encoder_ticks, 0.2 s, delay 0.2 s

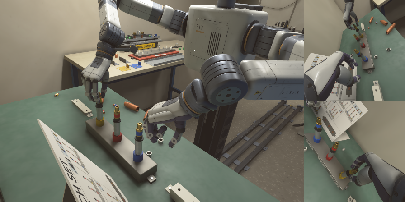R joints 111 37 -121 107 69 -44 58, 577 -104 153, -1 -1 -100, 91 41 -1, 20, tips 14 29 125, 24 65 126, 6 64 125, -10 41 64, -21 39 58. L joints 92 55 -94 91 115 -59 -41, 573 219 173, 0 0 -100, -35 94 0, 29, tips 15 -25 124, 24 -69 125, 6 -69 125, -10 -41 66, -21 -39 60. Torso joints 688. Base. Camera 879 488 502, -60 -64 -48, -75 66 7
3316,2468,671,3266,2834,1545,2708,20,14,29,125,24,65,126,6,64,125,-10,41,64,-21,39,58,3100,2678,983,3085,3352,1381,1584,29,15,-25,124,24,-69,125,6,-69,125,-10,-41,66,-21,-39,60,688,0,0,2048

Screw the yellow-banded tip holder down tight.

3240,2516,752,3163,3201,1617,2008,20,15,29,125,24,64,126,7,64,125,-10,40,65,-21,39,59,3099,2677,983,3084,3352,1381,1583,29,15,-24,124,24,-69,125,6,-69,125,-10,-40,66,-22,-39,59,689,0,0,2048
